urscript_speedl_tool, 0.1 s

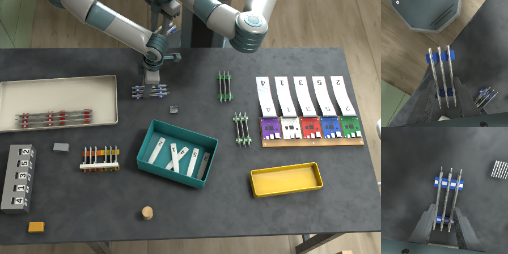R -96 1325 794, -17 99 -2, 11 0 -99, 38. L -53 1231 988, -11 98 -13, 75 0 -66, 38. Base. Camera 1349, 5 90 44, 100 -6 0

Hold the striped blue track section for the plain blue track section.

speedl(in_tool([-0.027, 0.006, -0.097, -0.02, 0.06, 0.09]), a=5) # right
rq_move(199) # right
speedl(in_tool([-0.039, 0.019, 0.007, 0.00, 0.00, 0.00]), a=5) # left
rq_move(254) # left
set_base([0.000, 0.000, 0.00])
